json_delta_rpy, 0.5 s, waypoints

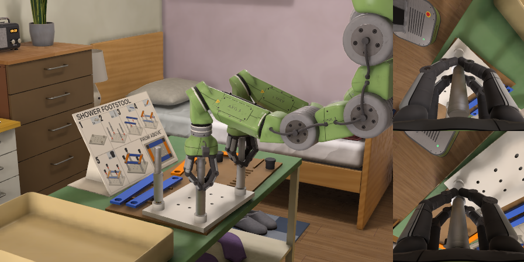R 440 -186 136, 0 0 -100, 80 60 0, 0, tips 19 -7 145, 18 7 146, -18 6 146, -18 -5 145. L 513 46 140, 0 0 -100, 92 38 0, 0, tips 19 5 145, 18 -7 146, -18 -7 145, -18 7 146. Base. Camera 141 1481 741, 25 -93 -29, -97 -26 1

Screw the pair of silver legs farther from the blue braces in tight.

{"right": {"position": {"x": 0.3, "y": -1.0, "z": 0.4}, "rotation": {"roll": -0.1, "pitch": 0.0, "yaw": -63.5}, "thumb": {"thumb_x": -0.2, "thumb_y": 6.6, "thumb_z": -3.3}, "index": {"index_x": 0.0, "index_y": -12.0, "index_z": -5.6}, "middle": {"middle_x": 0.0, "middle_y": -14.0, "middle_z": -6.9}, "ring": {"ring_x": 0.0, "ring_y": 12.2, "ring_z": -5.7}}, "left": {"position": {"x": 0.7, "y": 0.8, "z": 0.3}, "rotation": {"roll": -0.3, "pitch": 0.0, "yaw": -64.0}, "thumb": {"thumb_x": -1.1, "thumb_y": -7.6, "thumb_z": -3.8}, "index": {"index_x": 0.0, "index_y": 13.0, "index_z": -6.0}, "middle": {"middle_x": 0.0, "middle_y": 11.8, "middle_z": -5.5}, "ring": {"ring_x": 0.0, "ring_y": -12.2, "ring_z": -5.6}}, "base": {"forward": 0.0, "left": 0.1, "turn_left": 0.0}}
